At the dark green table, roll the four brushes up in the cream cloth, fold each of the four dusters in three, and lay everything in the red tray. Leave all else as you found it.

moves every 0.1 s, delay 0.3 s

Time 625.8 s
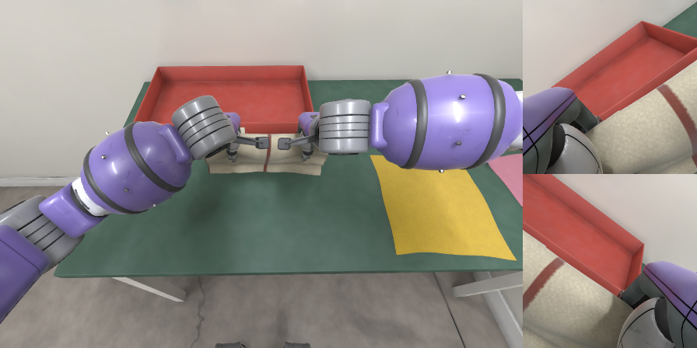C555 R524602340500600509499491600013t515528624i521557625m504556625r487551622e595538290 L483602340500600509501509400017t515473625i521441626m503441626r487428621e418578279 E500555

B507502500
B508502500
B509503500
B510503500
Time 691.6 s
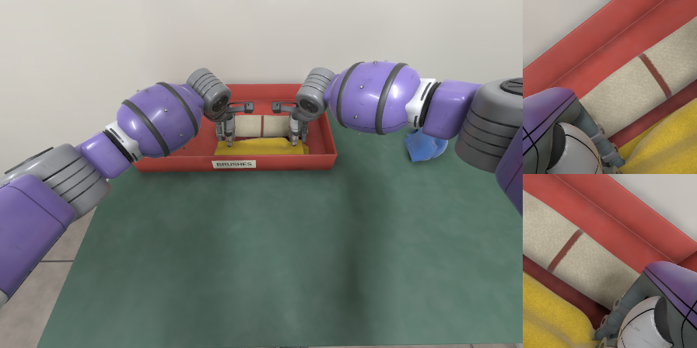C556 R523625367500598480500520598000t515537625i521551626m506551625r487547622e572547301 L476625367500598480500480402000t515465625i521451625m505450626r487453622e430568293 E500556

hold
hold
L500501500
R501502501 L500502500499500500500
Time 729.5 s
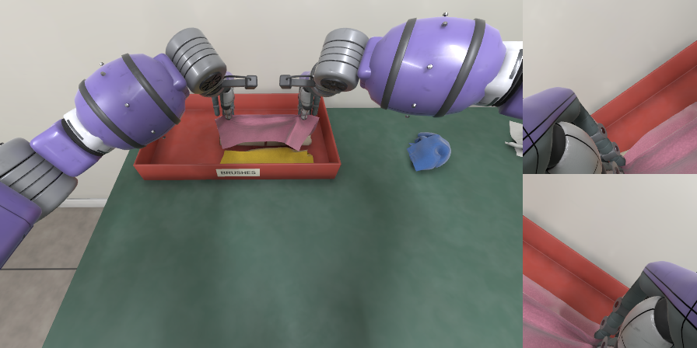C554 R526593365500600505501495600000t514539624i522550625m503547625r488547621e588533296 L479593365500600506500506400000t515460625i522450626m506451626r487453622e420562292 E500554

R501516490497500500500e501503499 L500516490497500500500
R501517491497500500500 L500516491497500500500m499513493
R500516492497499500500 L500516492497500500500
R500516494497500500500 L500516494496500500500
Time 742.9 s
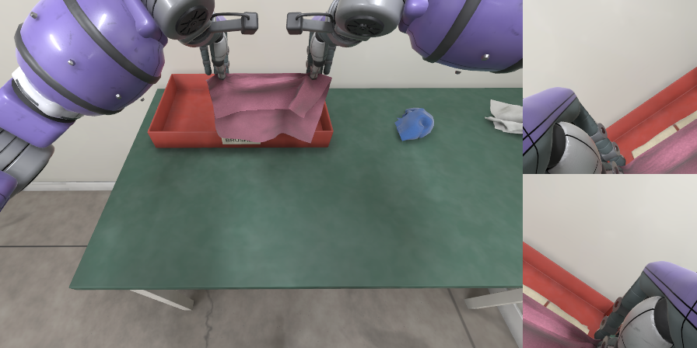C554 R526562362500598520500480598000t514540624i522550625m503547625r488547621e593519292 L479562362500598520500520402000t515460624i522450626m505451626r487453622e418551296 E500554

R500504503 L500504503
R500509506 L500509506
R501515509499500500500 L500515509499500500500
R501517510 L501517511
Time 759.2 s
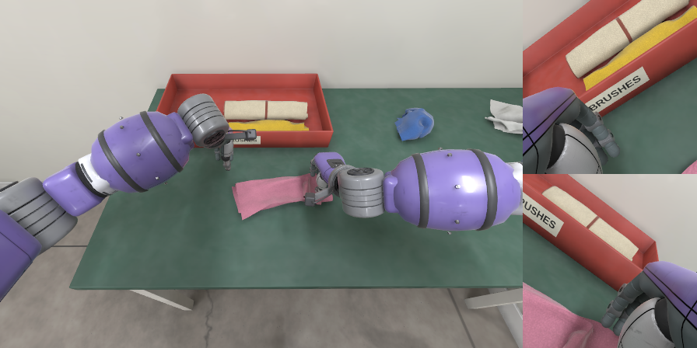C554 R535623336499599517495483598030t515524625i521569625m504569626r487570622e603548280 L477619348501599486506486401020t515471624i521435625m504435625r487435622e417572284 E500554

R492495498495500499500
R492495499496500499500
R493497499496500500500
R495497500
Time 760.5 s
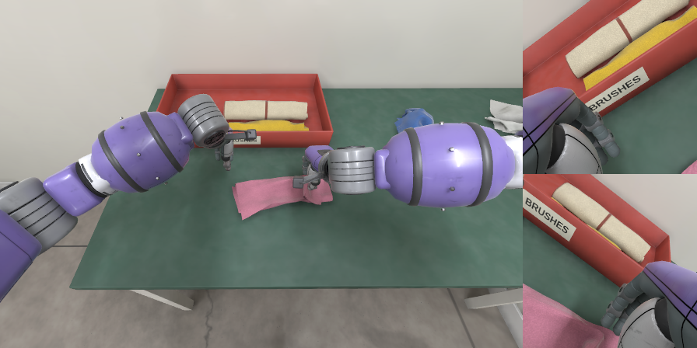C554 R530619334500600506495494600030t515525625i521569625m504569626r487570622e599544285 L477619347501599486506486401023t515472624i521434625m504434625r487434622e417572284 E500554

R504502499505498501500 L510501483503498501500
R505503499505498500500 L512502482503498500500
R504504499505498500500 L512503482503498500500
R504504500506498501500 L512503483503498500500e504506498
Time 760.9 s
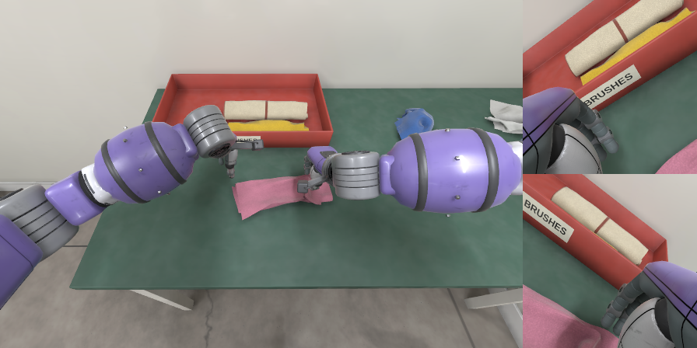C554 R532619335499599510493489599030t515525625i521569625m504569626r487570622e601545284 L480619342501599490508490401030t515475624i521430625m504431625r487430622e417574282 E500554

R504505499505499501500 L512504484503498501500
R504506499505499500500e502503497 L513505485503497501500
R503507500 L512509487502497500500
R503508500502500500500 L510513489502498500500
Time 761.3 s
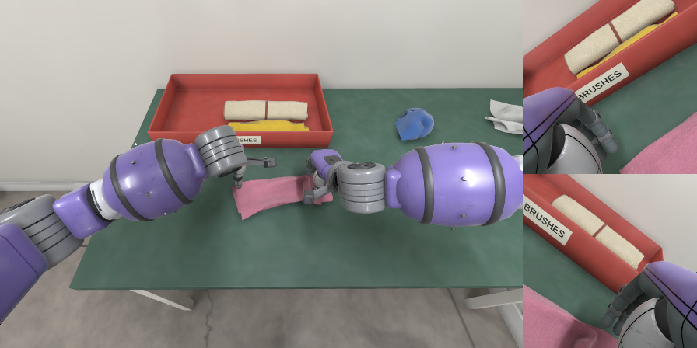C554 R534621334498598519491481598030t515525625i521569625m504569626r487570622e603548280 L486620334500600495511495401030t515476624i521430625m504431625r487430622e419577280 E500554

R502509500502500501500 L509517490
R502508500502500501500 L509517492502498500500
R502507500502500500500 L507516494
R501507500 L506514495501499500500
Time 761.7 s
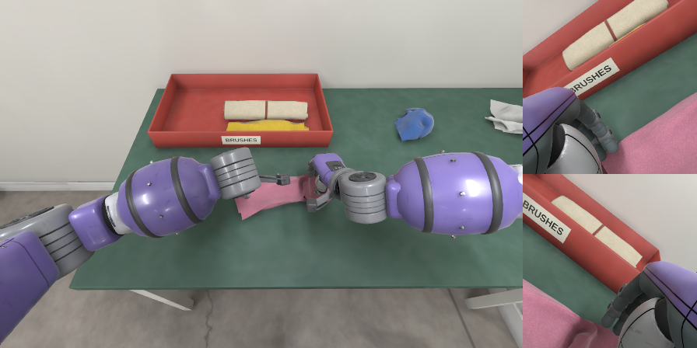C554 R535624334497597523490477597030t515525625i521569625m504569626r487570622e603549279 L490625329500600498514498401030t515476624i521430625m504431625r487430622e423581278 E500554

R500505500501500500500 L504512497501499501500
R500504500 L503508498
L502504499
hold
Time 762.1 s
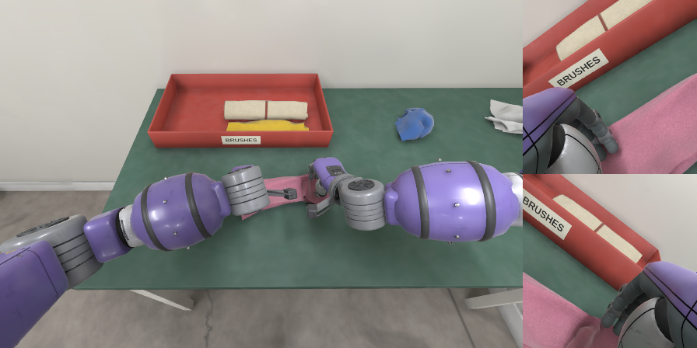C554 R535627335497597525490475596030t515525625i521569625m504569626r487570622e603551278 L493630327500600499516499401030t515476624i521430625m504431625r487430622e425584276 E500554

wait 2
L500502500
L500503500
L500504500
L500503500
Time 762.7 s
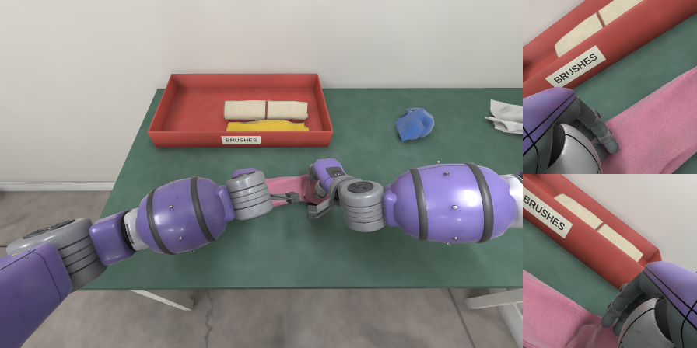C554 R535627335497597525490475596030t515525625i521569625m504569626r487570622e603552278 L493632327499600500517500401030t515476624i521430625m504431625r487430622e426585276 E500554

L500504499
hold
hold
Lt500495500i500504500m500504500r500506500
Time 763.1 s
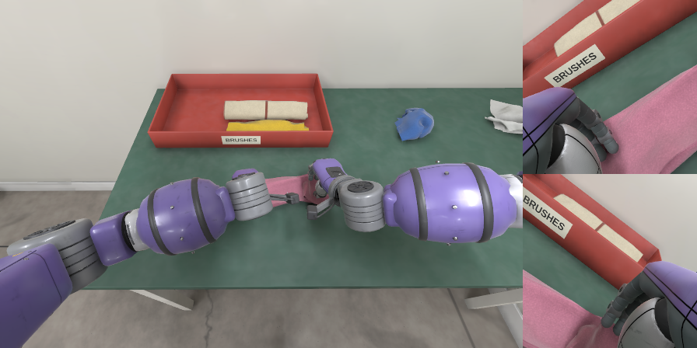C554 R535627335497597525490475596030t515525625i521569625m504569626r487570622e603552278 L493633327500600500517500401030t515476624i521431625m504431625r487430622e426585276 E500554

L500503499
Li500504500m500505500r500506500
Lt500496500i500505500m500504500r500506500
Lt500496500m500505500r500506500
Lt500495500i500505500m500505500r500506499
Lt501494500i500506500m500505500r500506499
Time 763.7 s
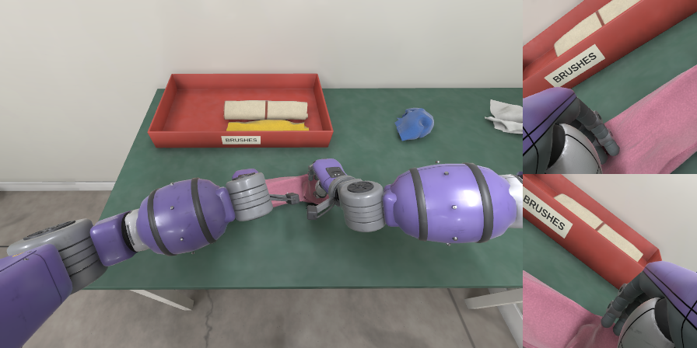C554 R535627335497597525490475596030t515525625i521569625m504569626r487570622e603552278 L493633327500600500517500401023t515472624i521434625m504435625r487436622e426585275 E500554

Lt501494500i500506500m500505500r500506500
L499503500t501493499i500507499m500505500r500505500
Lt500497499i500502499m500505500r500505500
L500503499500500500500i500501499m500506500r500506500
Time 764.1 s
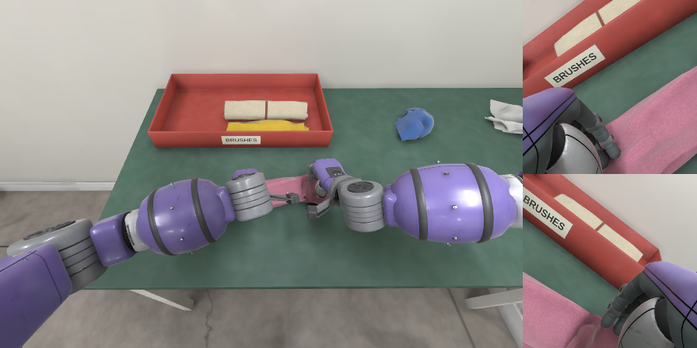C554 R535627335497597525490475596030t515525625i521569625m504569626r487570622e603552278 L493633327500600500517500401016t515470625i521438626m504441625r487445621e426585276 E500554

Lm500506500
Lm500506500
Lm500506499
Lt502484495i500507497m500504497r500498500
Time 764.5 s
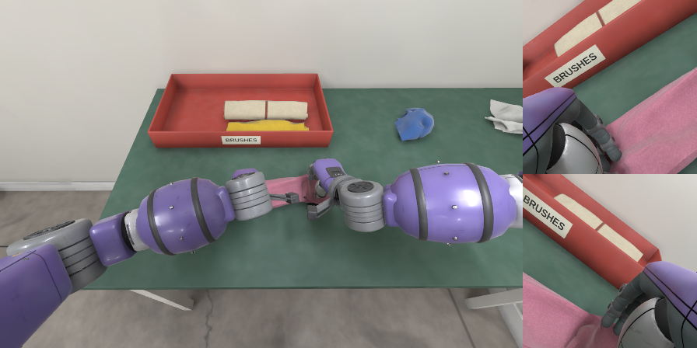C554 R535627335497597525490475596030t515525625i521569625m504569626r487570622e603552278 L493633327500600500517500401010t515469625i521441625m504446626r487450622e426585275 E500554

L500504499t504470488i499516494m501507495
Lt505462481i499520491m501509494
hold
hold
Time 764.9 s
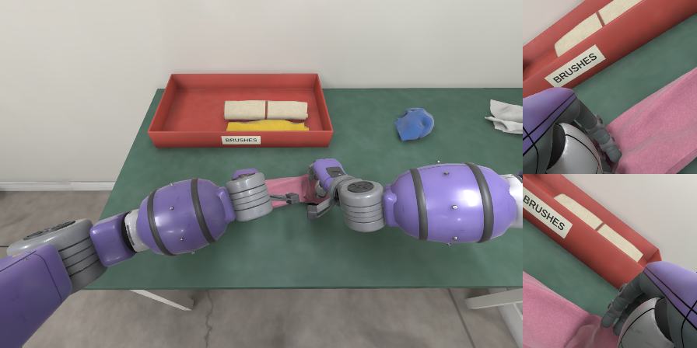C554 R535627335497597525490475596030t515525625i521569625m504569626r487570622e603552278 L493633327500600500517501401004t515466624i521443624m504452625r487453622e426585275 E500554

Lt506467482m503511495r500501500
L499503500i503518492
hold
Lt505467482
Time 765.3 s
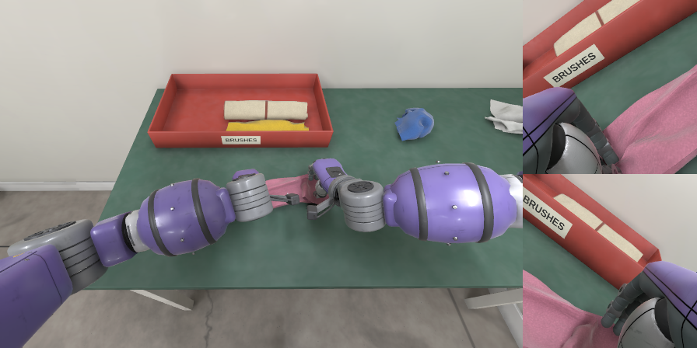C554 R535627335497597525490475596030t515525625i521569625m504569626r487570622e603552278 L493633327500600500517500401000t514460623i517446623m502451624r487451622e426586275 E500554

Lt504467482i499519491m503510495r500501500
hold
hold
Lt503466481m502507496
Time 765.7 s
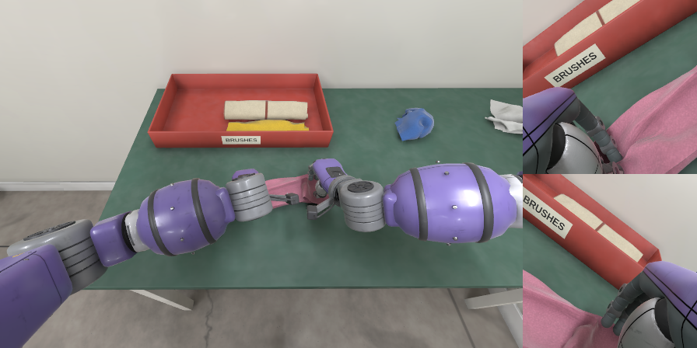C554 R535627335497597525490475596030t515525625i521569625m504569626r487570622e603552278 L493633327500600501517501401000t517459623i522446624m503454624r487453621e426586275 E500554

L500504499
hold
L500503499m501507496
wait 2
Li495519491
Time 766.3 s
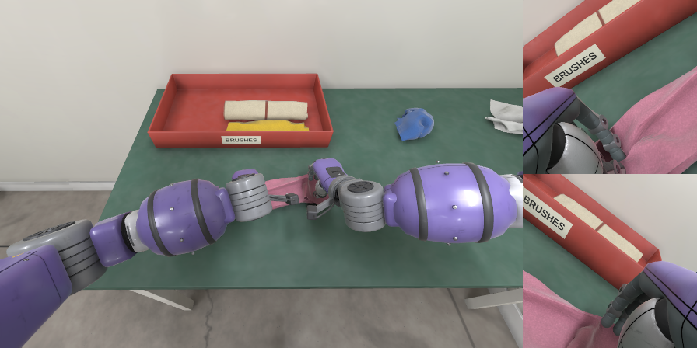C554 R535627335497597525490475596030t515525625i521569625m504569626r487570622e603552278 L493633327500600501517501401000t518459623i525446624m504457623r487453621e426586275 E500554

hold
Li496520491
hold
hold
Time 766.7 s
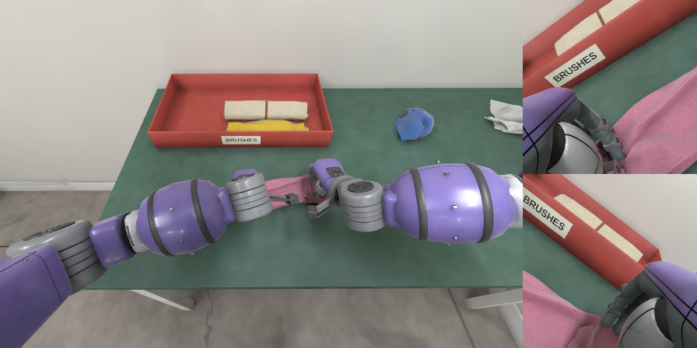C554 R535627335497597525490475596030t515525625i521569625m504569626r487570622e603552278 L493633327500600501517501401000t518458623i522445624m505456623r487453621e426586275 E500554

hold
R500502500
R500503500
R500505500501500500500
R500506501
R501506501
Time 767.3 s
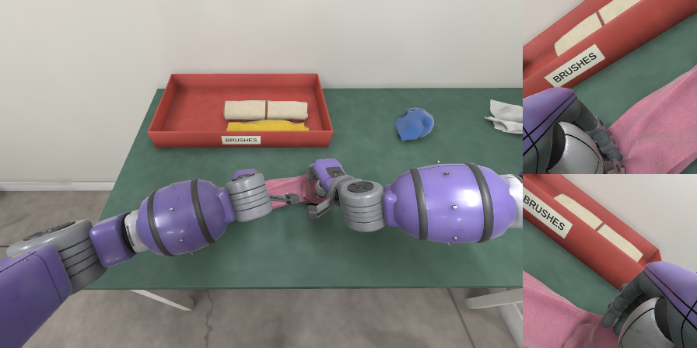C554 R535628335497597525490475596030t515525625i521569625m504569626r487570622e603552278 L493633327500600501517501401000t519458623i521445625m505456623r487453621e426586275 E500554

R500505501
R500504500
R500503500
hold
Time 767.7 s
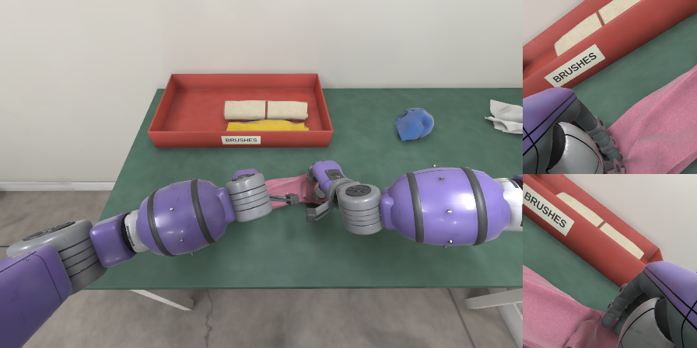C554 R535630335497597526490474596030t515525625i521569625m504569626r487570622e602553278 L493633327500600501517501401000t519458623i521445625m505456623r487453621e426586275 E500554

hold
Rt501499500
hold
hold
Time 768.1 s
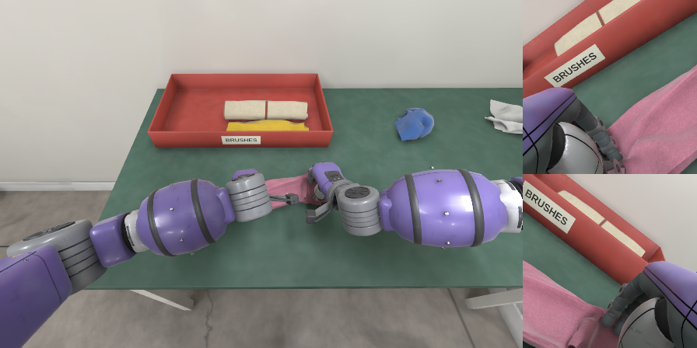C554 R535631335497597526490474596030t515524625i521569625m504569626r487570622e602554278 L493633327500600501517501401000t519458623i521445625m505456623r487453621e426586275 E500554

R502500501
R505500501
R508500501
R509500501500501500500
R509501501t499500500
R510501502
R510500502e504494498
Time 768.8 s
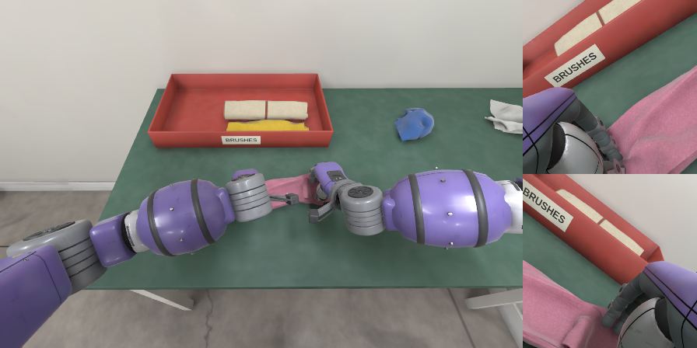C554 R537631335497597526490474596030t516524625i521569625m504569626r487570622e603553277 L493633327500600501517501401000t519458623i521445625m505456623r487453621e426586275 E500554

R510500503
R510500503
R510501503
R510500503
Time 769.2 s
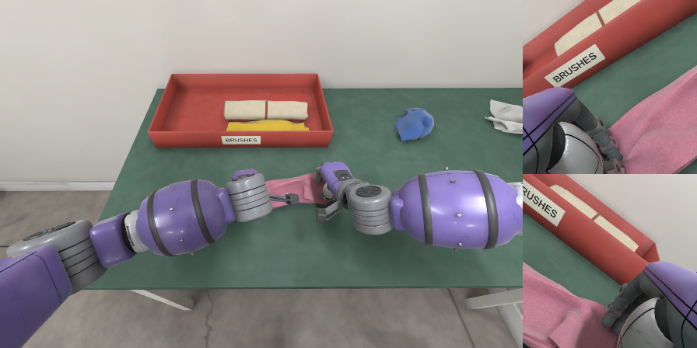C554 R541631335497597526491474596030t515524625i521569625m504569626r487570622e605552276 L493633327500600501517501401000t519458623i521445625m505456623r487453621e426586275 E500554

R509500503
R508497502
R506494501
R503491500
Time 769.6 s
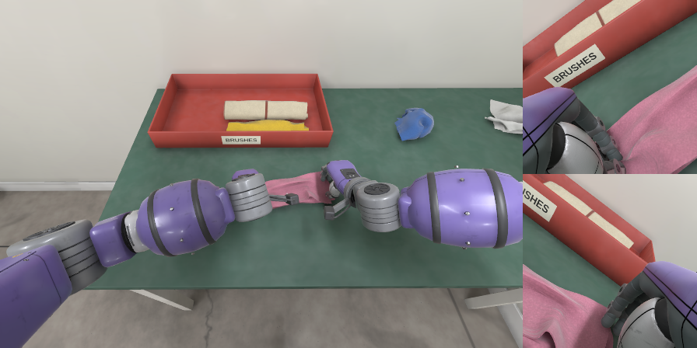C554 R546631337497597526491474596030t515524625i521569625m504569626r487570622e608550273 L493633327500600501517501401000t519458623i521445625m505456623r487453621e426586275 E500554

R502490500499500499500
R501490501497500499500
R500491501495500499500
R499490501495500500500
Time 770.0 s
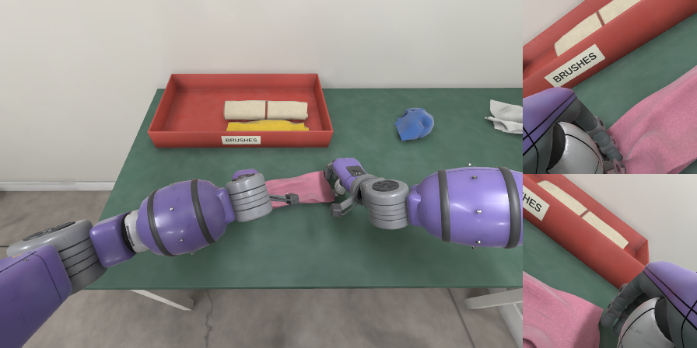C554 R548629337497597526491474596030t515524625i521569625m504569626r487570622e609549272 L493633327500600501517501401000t519458623i521445625m505456623r487453621e426586275 E500554

R498490500495500500500
R498490500494500499500
R497491499494500499500
R495492499494500500500e498488507
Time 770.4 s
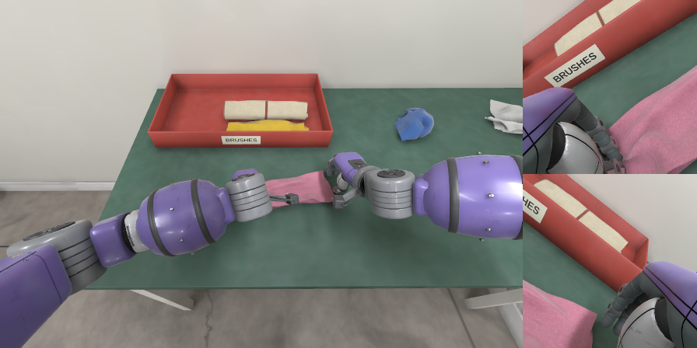C554 R548625337498598521491479597030t515524625i521569625m504569626r487570622e610545273 L493633327500600501517501401000t519458623i521445625m505456623r487453621e426586275 E500554

R494492499494500500500
R494493499495500499500
R494495498496500499500
R495497499497500500500
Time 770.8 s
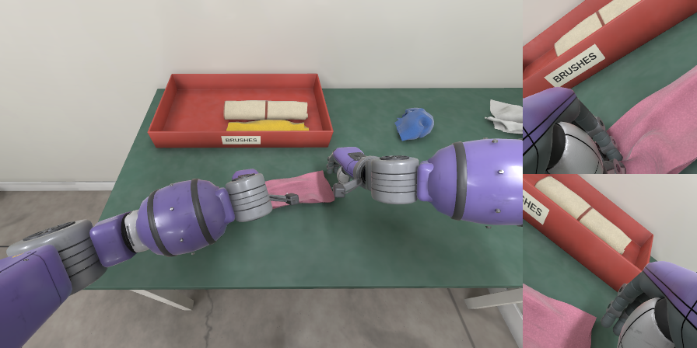C554 R547621336499599512491487599030t515524625i521569625m504569626r487570622e609541275 L493633327500600501517501401000t519458623i521445625m505456623r487453621e426586275 E500554

R496498500498500500500
hold
hold
hold
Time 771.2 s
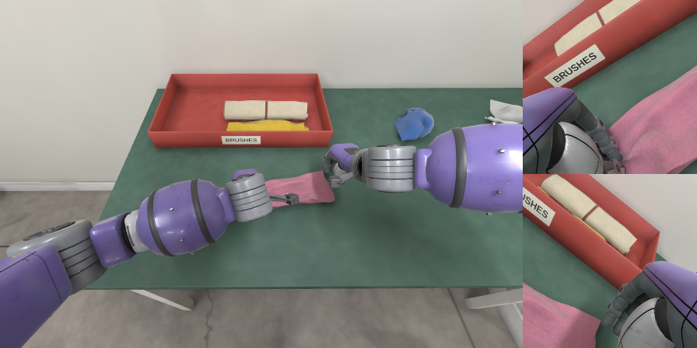C554 R544618335500600506491494599030t515524625i521569625m504569626r487570622e608539277 L493633327500600501517501401000t519458623i521445625m505456623r487453621e426586275 E500554

R498502501499499500500
R495505500
R492509499498498500500
R490511499498498500500
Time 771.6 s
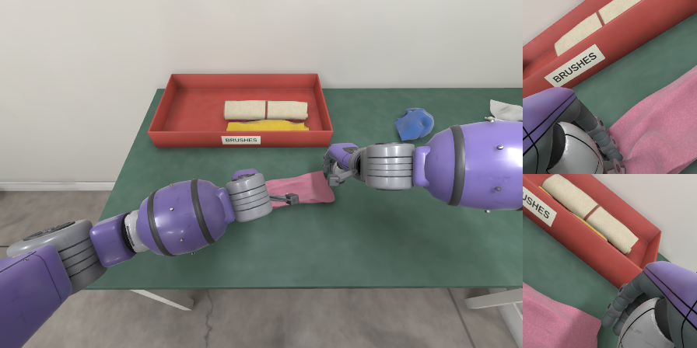C554 R544618335500600505490495599030t515524625i521569625m504569626r487570622e607538278 L493633327500600501517501401000t519458623i521445625m505456623r487453621e426586275 E500554

R490513499498498500500
R493514500498498500500
R495515500498498500500
R496516499
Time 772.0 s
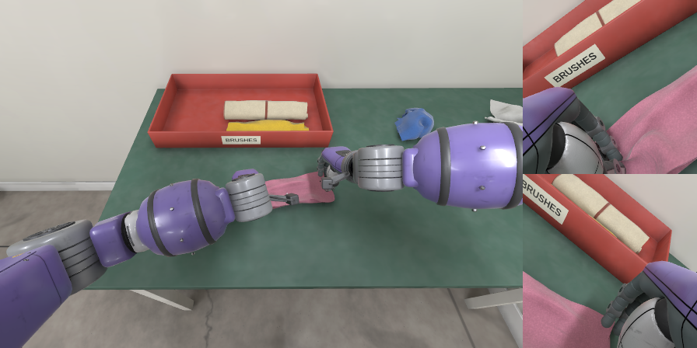C554 R540623335500600503488497599030t515524625i521569625m504569626r487570622e605541281 L493633327500600501517501401000t519458623i521445625m505456623r487453621e426586275 E500554

R497515499499499500500
R498513500499499500500e495503504
R500510501
R500506501500499500500
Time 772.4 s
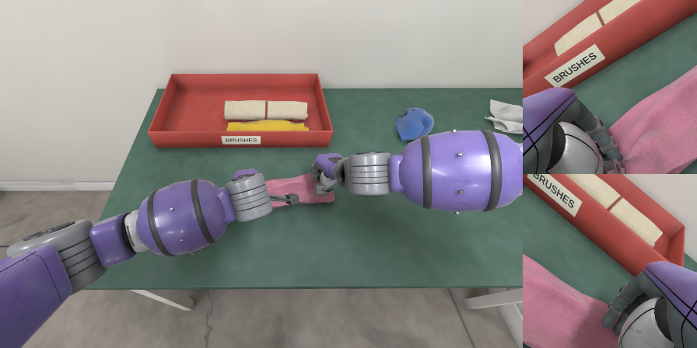C554 R538628334500600501486499599030t515524625i521569625m504569626r487570622e603543282 L493633327500600501517501401000t519458623i521445625m505456623r487453621e426586275 E500554

R500504500
hold
hold
R500500500
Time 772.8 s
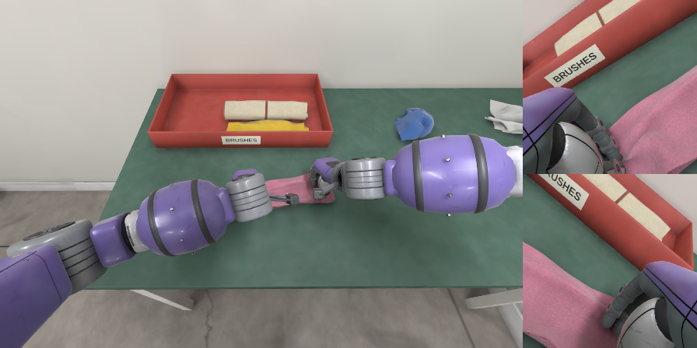C554 R538632334500600500484500599030t515524625i521569625m504569626r487570622e601545283 L493633327500600501517501401000t519458623i521445625m505456623r487453621e426586275 E500554

hold
R500501500
R500503500
R500504500
R500504500
R500504500
R500505500
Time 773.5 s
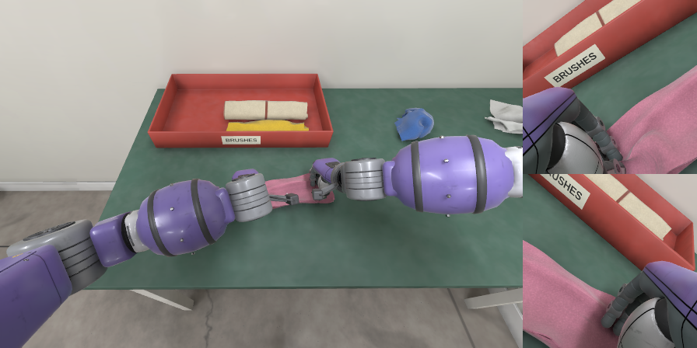C554 R538632334500600500484500599030t515524625i521569625m504569626r487570622e601545283 L493633327500600501517501401000t519458623i521445625m505456623r487453621e426586275 E500554

hold
Li499521490
Rt501501500i500501501m501502501
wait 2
Ri501502500
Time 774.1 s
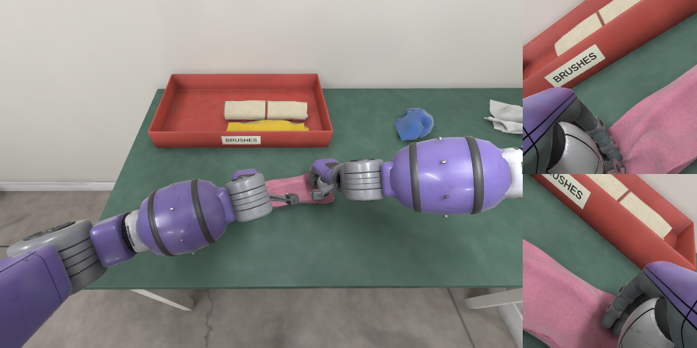C554 R538633335500600500484500599030t514524625i521569625m504568625r487570622e601546283 L493633328500600501517501401000t519458623i520445625m505456623r487453621e426586275 E500554

Rt501506500i500495500m500496500r500495500
R501504499
R501503499t500506500i500494500m500495500r500495500
Rt500505500i500494500m500496501r500495500
Rt500505500i500494500m500496501r500495500
R501504500t500506500i500493500m500495500r500494500
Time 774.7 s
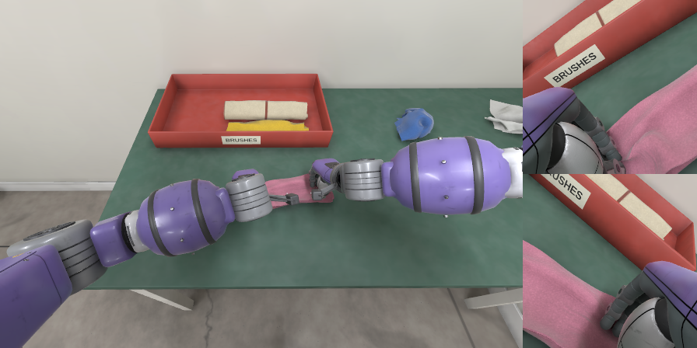C554 R538633335500600500484500599024t515527625i521565626m504566625r487566622e601546283 L493633327500600501517501401000t519458623i520445624m505456623r487453621e426586275 E500554

Rt500507499i500492499m500494499r500494500
R501504499t500506499i500491499m499494500r500494500
Rt500503499i500496499m499495500r500494500
Rm500495500r500494500
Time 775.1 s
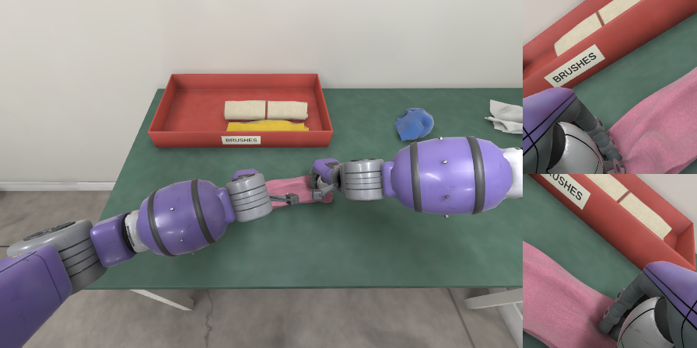C554 R538633335500600500484500599016t515530625i521561627m505561626r487560622e601546283 L493633327500600501517501401000t519458623i520445624m505456623r487453621e426586275 E500554

Rm500494500r500494500
Rm500494500r500495500
Rm500494499
Rt501508498i499494498m500498498
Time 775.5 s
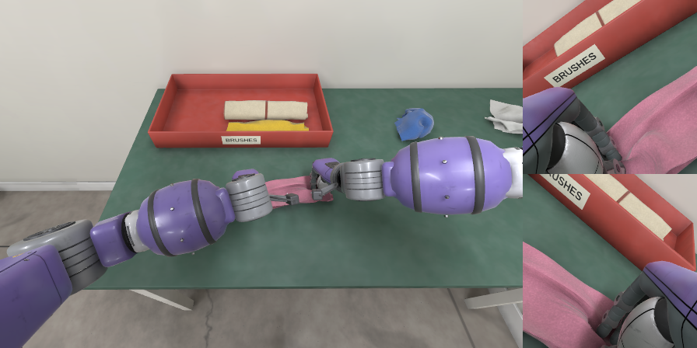C554 R538633335500600500484500599008t515532625i521557626m504554626r487551622e601546283 L493633327500600501517501401000t519458623i520445624m505456623r487453621e426586275 E500554

R501504499t503523492i499486495m501495497
Rt505535484i499480491m501491495
Rt505536481i499481490m501490494
R501504500m501490494
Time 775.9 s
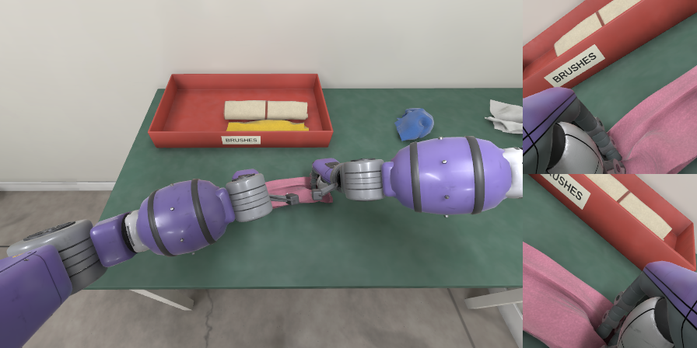C554 R538633335500600500484500599002t515534624i521553625m504550625r487547622e601546283 L493633327500600501517501401000t519458623i520445624m505456623r487453621e426586275 E500554

Ri501480490m502490495
Rt505535481i500479490m502490495
Rm500489494
Rt504535481m497489494
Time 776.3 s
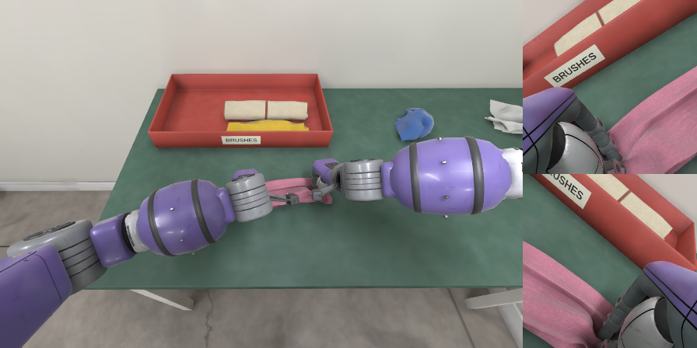C554 R538633335500600500484500599000t515538623i519552625m503549624r487547622e601546283 L493633327500600501517501401000t519458623i520445624m505456623r487453621e426586275 E500554

R501504499
Rt505536481i499479489m501489494
Rm502490495
hold
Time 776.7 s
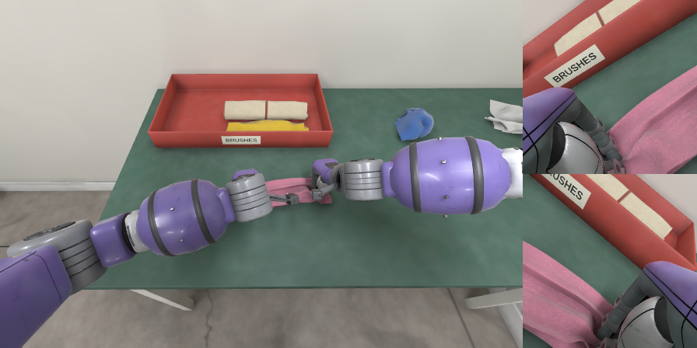C554 R538633335500600500484500599000t515539623i520551625m503548624r487547622e601546283 L493633327500600501517501401000t519458623i520445624m505456623r487453621e426586275 E500554

Ri498478489m500489494
hold
hold
Rm501489494
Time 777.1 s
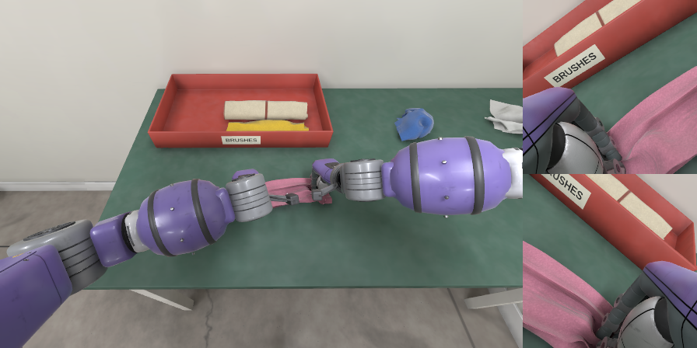C554 R538633335500600500484500599000t515539623i521552625m504548625r487547622e601546283 L493633327500600501517501401000t519458623i520445624m505456623r487453621e426586275 E500554

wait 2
R501499500 L499499500
R501493501 L499493501
R500486502i497478489 L500486503499501500500
R500481503m501488494 L500480503
R500478503500501499500 L500478504
R500479503t505537480 L500478505500501500500
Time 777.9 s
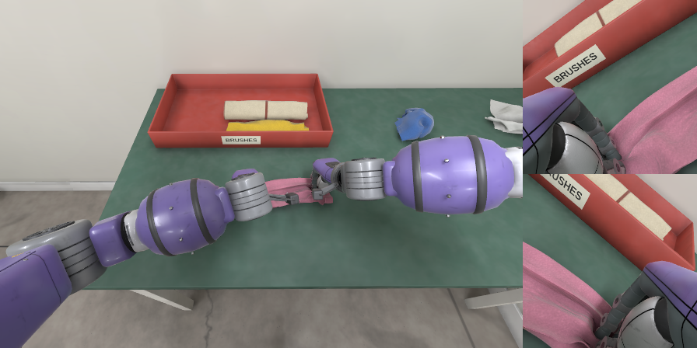C554 R538632334500600500484500599000t516539623i522551625m504548625r487547622e601545283 L493632327500600500517500401000t519457623i520445625m505456623r487453621e426585275 E500554

R499479504500501500500i497477488 L499479506500502500500
R499480504500502500500e501487502 L498480506500502500500
R497480505501502500500 L497480507501502500500
R496480505501502500500m502488493 L496480508501503501500e495489509
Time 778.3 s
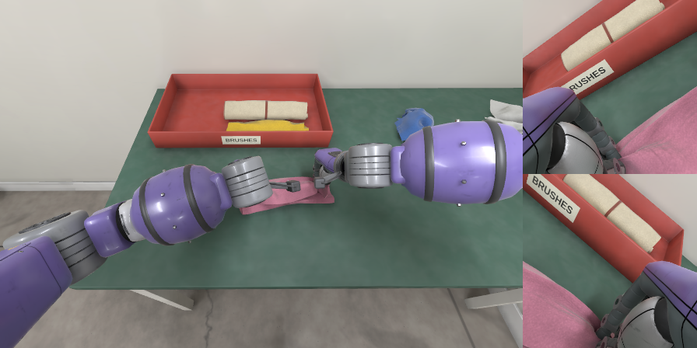C554 R538622336501600500485500599000t515539624i521551625m503547625r487547622e603540282 L493622329500600500515500401000t519457623i520445625m505456623r487453621e426582279 E500554

R495481505501502500500 L495481510e494488509
R495482506501503500500 L494482510501502500500
R494482506 L494482510501502500500
R494482506500502500500 L494482510501503500500
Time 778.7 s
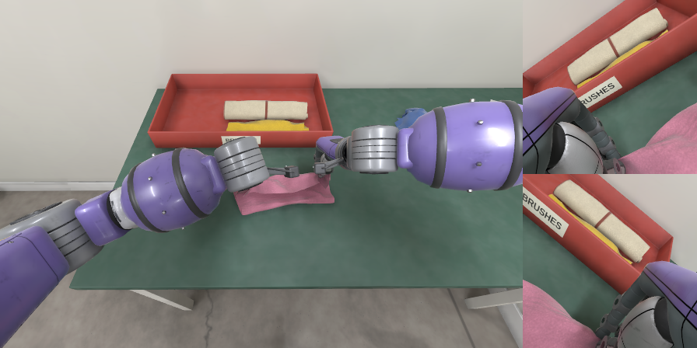C554 R537615338500600501488499599000t516540624i522551625m503547625r487547622e603536283 L492615332500600501512501401000t519457623i520445625m505456623r487453621e425579281 E500554

R493482506501502500500 L493482510501503500500
R493482506501503500500 L493482510501503500500
R493482505501503500500 L492482510501502500500
R493482506502503500500e494490506 L492483510501503500500
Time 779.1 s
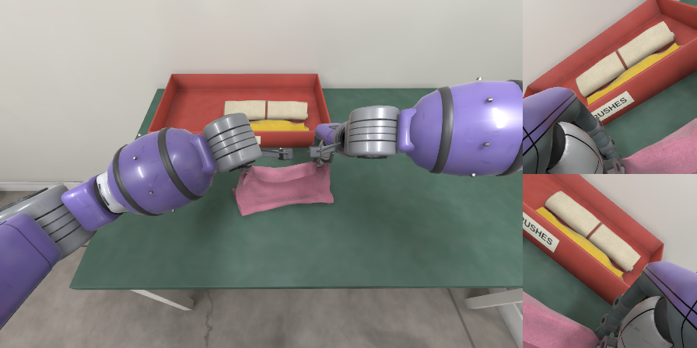C554 R535607340500600502491498600000t516540624i522551625m504547625r487547622e602533285 L490607336499600502509502400000t519457623i520445625m505456623r487453621e423575284 E500554

R491483506502503500500 L492483510501503500500
R491484506501503500500 L491483511502503500500
R491485505501503500500 L491485510502503500500
R492486504 L491486509
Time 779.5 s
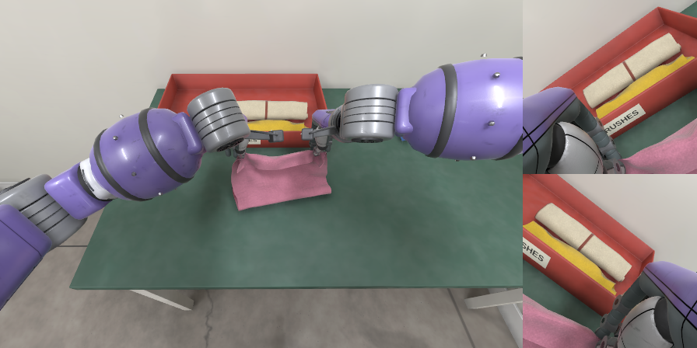C554 R532599343500600504495496600000t516540624i522551625m504547625r487547622e600530287 L486599340500600504505504400000t519457623i520445625m505456623r487453621e420572286 E500554

R493490503501502500500 L493490506501502500500
R496494503 L496493504
R498497501 L498497502
hold
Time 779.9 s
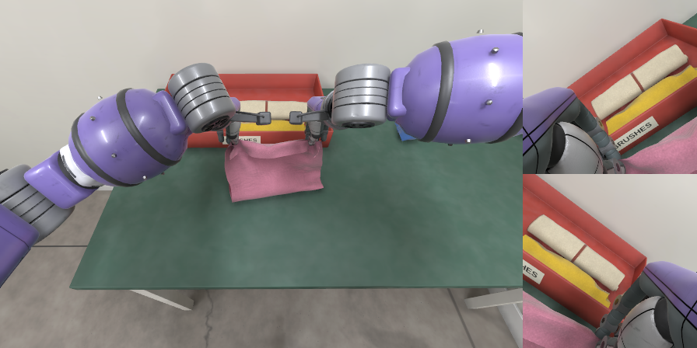C554 R528592345501600506499494600000t516540624i522551625m504547625r487547622e596527290 L482592345500600506501506400000t519457623i520445625m505456623r487453621e416567287 E500554

hold
hold
hold
hold
